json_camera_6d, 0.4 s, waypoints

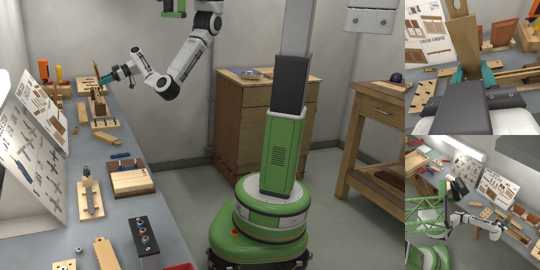R -528 -281 1825, -89 42 -15, -33 -39 86, 39. Base. Camera 622, 4 -92 -38
{"arm": {"position": [-0.528, -0.281, 1.825], "rotation": [-0.307, -0.815, -0.491, -0.328, -0.394, 0.859], "gripper": 0.039}, "base": [0.000, 0.000, 0.000]}

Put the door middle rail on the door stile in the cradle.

{"arm": {"position": [-0.561, -0.293, 1.882], "rotation": [-0.136, -0.889, -0.437, -0.348, -0.370, 0.861], "gripper": 0.000}, "base": [0.000, 0.000, 0.000]}
